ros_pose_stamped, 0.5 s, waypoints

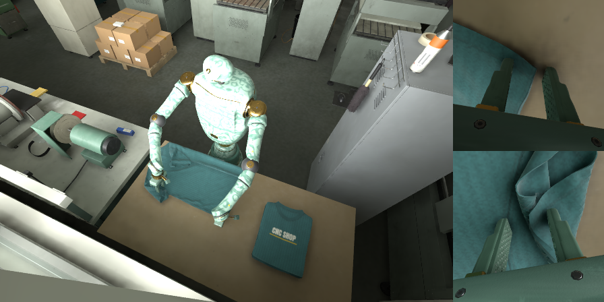R 606 -113 28, 20 3 -98, 97 17 20, 40. L 551 332 17, -20 -4 -98, 96 18 -20, 33. Base. Camera 901 549 1283, -50 -30 -81, -53 84 2
right_pose: {position: {x: 0.6059, y: -0.1131, z: 0.0281}, orientation: {x: 0.641, y: 0.761, z: 0.077, w: 0.065}}
right_gripper: {position: 0.0401}
left_pose: {position: {x: 0.5514, y: 0.3319, z: 0.0171}, orientation: {x: -0.634, y: -0.767, z: 0.080, w: 0.063}}
left_gripper: {position: 0.0330}
base: {forward: 0.0000, left: 0.0000, turn_left: 0.000}

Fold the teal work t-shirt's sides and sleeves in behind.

right_pose: {position: {x: 0.6057, y: -0.1124, z: 0.0245}, orientation: {x: 0.641, y: 0.761, z: 0.079, w: 0.066}}
left_pose: {position: {x: 0.5519, y: 0.3318, z: 0.0149}, orientation: {x: -0.634, y: -0.767, z: 0.079, w: 0.063}}
left_gripper: {position: 0.0333}
